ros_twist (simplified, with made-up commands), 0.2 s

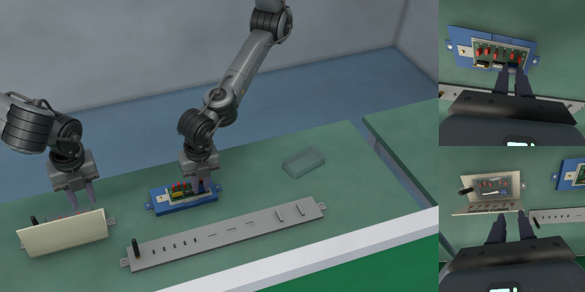R 280 -254 160, 0 0 -100, -11 99 0, 28. L 238 32 51, 1 0 -100, 0 100 0, 18. Base. Camera 999 -158 969, -68 22 -70, 31 95 -1

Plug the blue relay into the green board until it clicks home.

right_twist: {linear: {x: 0.000, y: 0.000, z: 0.000}, angular: {x: 0.00, y: 0.00, z: 0.00}}
right_gripper: {position: 0.028}
left_twist: {linear: {x: 0.002, y: 0.004, z: -0.030}, angular: {x: 0.00, y: 0.00, z: 0.00}}
left_gripper: {position: 0.011}
cmd_vel: {linear: {x: 0.000, y: 0.000}, angular: {z: 0.00}}
